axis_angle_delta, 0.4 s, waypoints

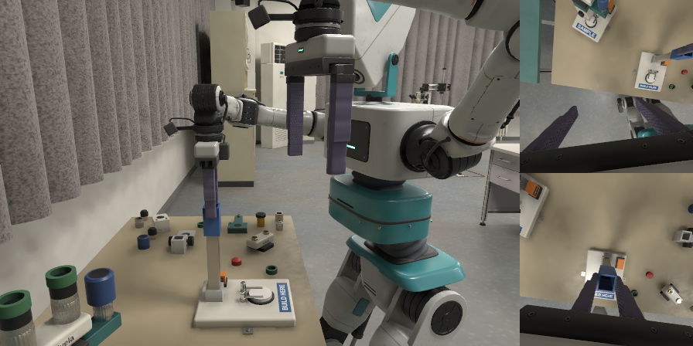R 502 9 998, -1 0 -100, -30 -96 0, 37. L 400 331 1180, 0 0 -100, 0 -100 0, 128. Base. Camera 641 820 1284, -30 -93 -24, -95 30 0

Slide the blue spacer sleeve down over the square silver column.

right position: 0.0 0.0 -9.2; rotation: 0.14 -0.96 0.24 0.2; gripper: 2.7
left position: 0.0 0.0 0.0
base: 0.0 0.0 0.0
